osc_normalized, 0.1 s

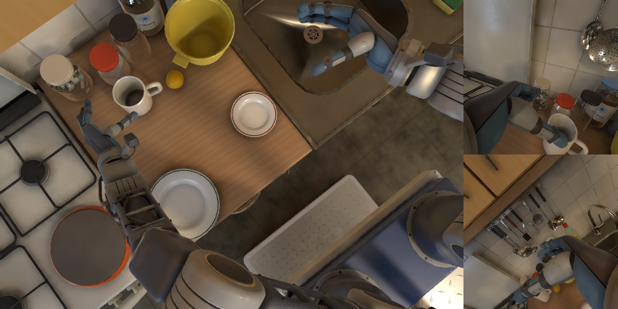R 639 -35 468, 51 86 -10, 83 -51 -21, 81, tips 13 -10 103, 18 89 104, 3 90 105, -11 90 102. L 832 278 183, 54 -64 -54, -76 -64 0, 81, tips 13 10 103, 18 -89 104, 3 -89 105, -11 -90 102. Camera 528 198 990, 9 -8 -99, -61 -79 1

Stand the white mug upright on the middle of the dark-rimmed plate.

[0.000, 0.000, 0.000, 0.000, 0.000, 0.000, -1.00, 0.000, 0.000, 0.000, 0.000, 0.000, 0.000, 0.000, 0.000, 0.000, 0.000, 0.000, 0.000, 0.037, -0.040, -0.068, 0.025, 0.009, -0.046, -1.00, 0.000, 0.000, 0.000, 0.000, 0.000, 0.000, 0.000, 0.000, 0.000, 0.000, 0.000, 0.000]
